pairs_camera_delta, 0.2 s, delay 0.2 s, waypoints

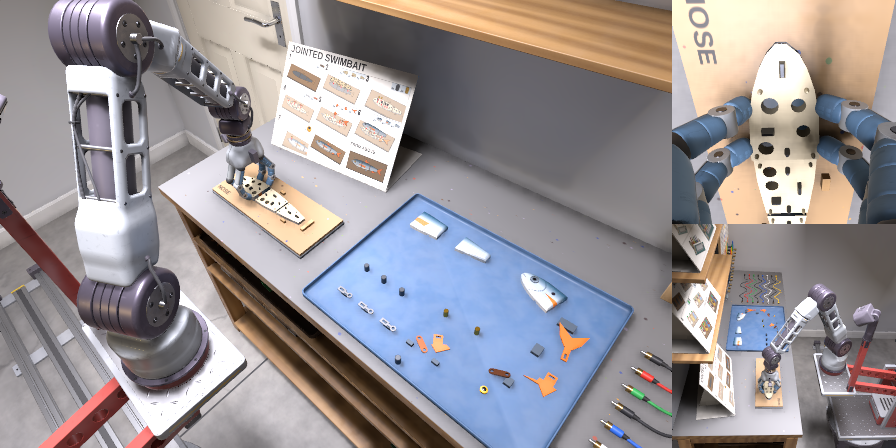R -219 -103 1198, 10 69 71, 70 -56 44, 45, tips 19 -30 146, 18 31 146, -18 34 146, -18 -34 146. Base. Camera 806, -9 -69 -72

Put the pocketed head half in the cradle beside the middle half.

position x=+1 y=+3 z=+3 rotation rx=+0.0 ry=+0.1 rz=+0.6 grip=+2 thumb thumb_x=+0 thumb_y=-1 thumb_z=+0 index index_x=+0 index_y=+1 index_z=+0 middle middle_x=+0 middle_y=+1 middle_z=+0 ring ring_x=+0 ring_y=-1 ring_z=+0
